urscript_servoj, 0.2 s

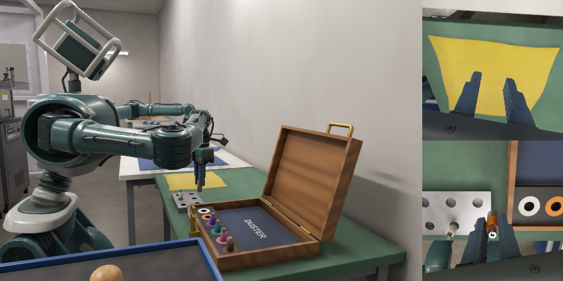R joints 85 30 -81 106 88 -97 55, 424 -85 106, 0 0 -100, 34 -94 0, 14. L joints 102 75 -101 93 108 -87 104, 435 398 113, -2 -25 -97, 100 -6 -1, 30. Torso joints 339. Base. Camera 307 -991 387, 17 97 -15, 99 -17 1
servoj([1.4858, 0.5284, -1.4078, 1.8453, 1.5291, -1.7004, 0.9571]) # right
rq_move(222) # right
servoj([1.7828, 1.3078, -1.7659, 1.6230, 1.8781, -1.5223, 1.8158]) # left
rq_move(185) # left
set_torso([0.339])
set_base([0.000, 0.000, 0.0000])

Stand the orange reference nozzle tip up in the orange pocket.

servoj([1.4893, 0.6750, -1.3980, 1.8842, 1.5522, -1.7045, 0.9567]) # right
rq_move(244) # right
